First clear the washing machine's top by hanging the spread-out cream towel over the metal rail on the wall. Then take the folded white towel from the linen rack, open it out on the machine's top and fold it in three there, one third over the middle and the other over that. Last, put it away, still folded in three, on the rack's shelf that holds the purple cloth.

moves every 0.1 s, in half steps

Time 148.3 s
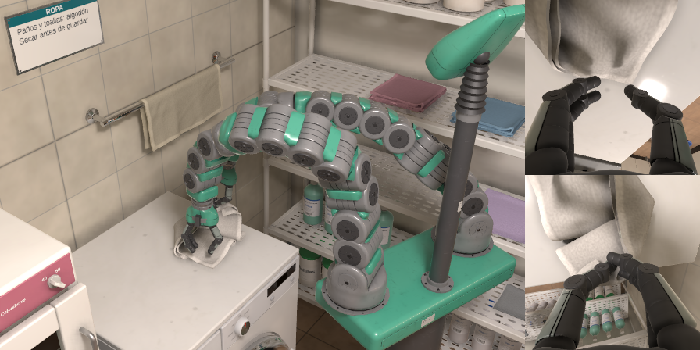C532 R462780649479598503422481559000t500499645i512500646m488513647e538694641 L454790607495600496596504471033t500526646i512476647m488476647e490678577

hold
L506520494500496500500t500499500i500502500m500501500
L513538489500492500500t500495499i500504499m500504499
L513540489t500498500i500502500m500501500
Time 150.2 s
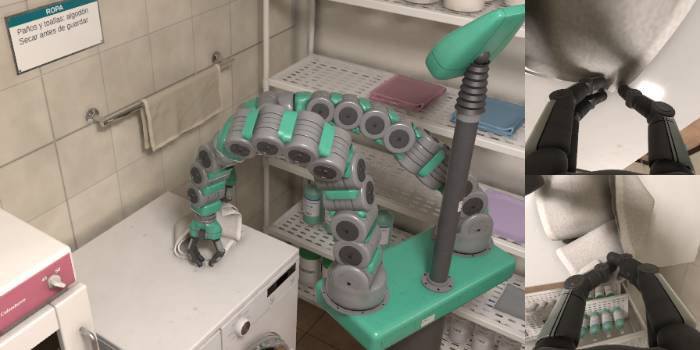C532 R462780649479598503422481559000t500499645i512500646m488513647e538694641 L456801604496600496597503476013t500515645i512484646m488486647e487682579

Lt500496500i500505500m500505500
Lt500496500i500504500m500505500
Lt500496500i500504500m500505500
Lt500496501i500504501m500505500
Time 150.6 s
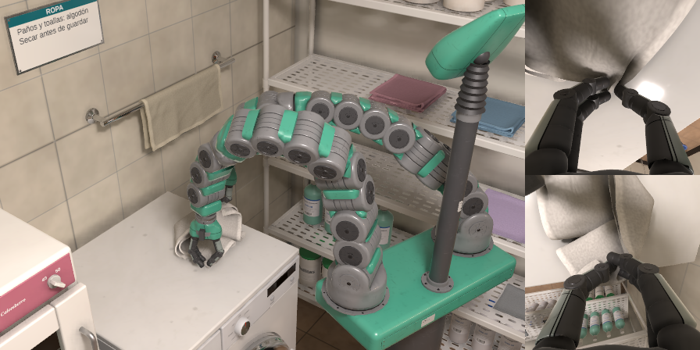C532 R462780649479598503422481559000t500499645i512500646m488513647e538694641 L456801604495600496597503476003t500510645i512489646m488491647e487682579

Lt500496501m500505500
Lt500496500i500505500m500506500
Lt500494500i500501500m500506500
Lt500498499i500502499m500502499
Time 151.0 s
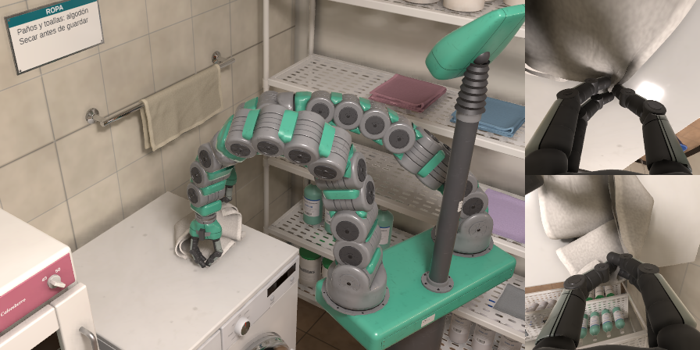C532 R462780649478598503422481559000t500499645i512500646m488513647e538694641 L456800604495600496597504476000t500507646i512490647m488497647e488682579

Lt500488494i500510496m500509495
Lt500480489i500518493m500515492
Lt500476485i500522490m500518490
Lt500477486
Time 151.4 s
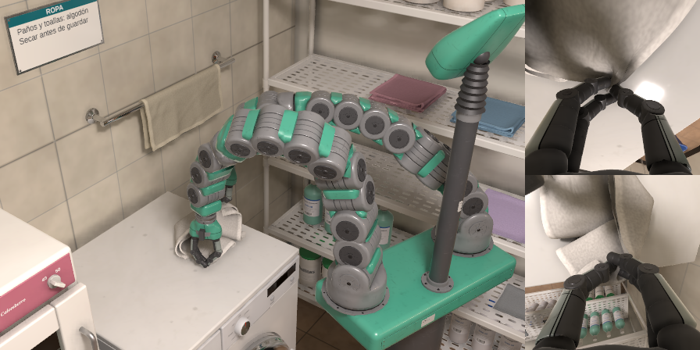C532 R462780649478598503422481559000t500499645i512500646m488513647e538694641 L456801604495600496597504476000t500504645i512490646m488502644e488682579

Lm500514492
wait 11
L496480498e504494484
L491456495
L489444494
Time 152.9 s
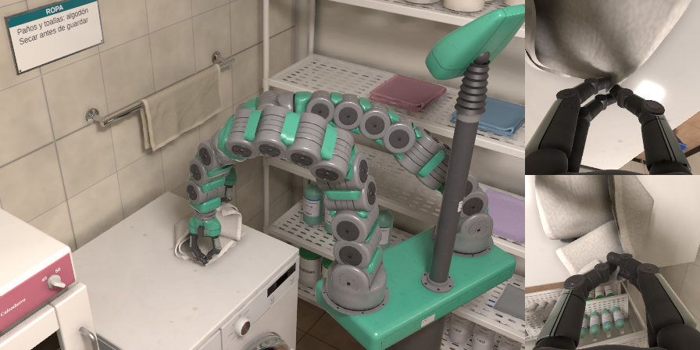C532 R462780649479598503422481559000t500499645i512500646m488513647e538695641 L455796604495600496597504476000t500504645i512490647m488503644e489680576

L489448494
L493468496
hold
hold
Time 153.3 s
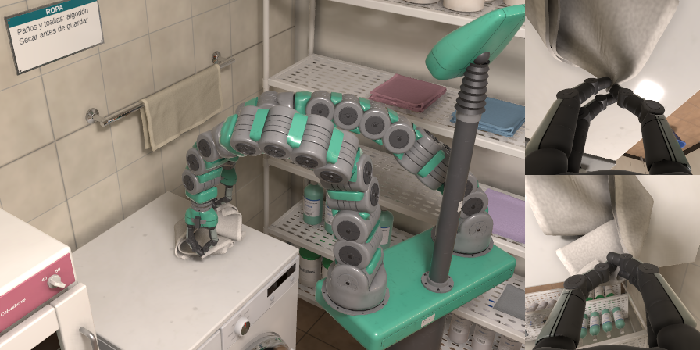C532 R462780649479598503422481559000t500499645i512500646m488513647e538695641 L454789603495600496597504476000t500504645i512490647m488503644e491677573

hold
hold
R500468496504500509500 L484462500504508505500
R501436489508502515500 L466426500509518509500
R505420487508504518500 L460410499511522513500
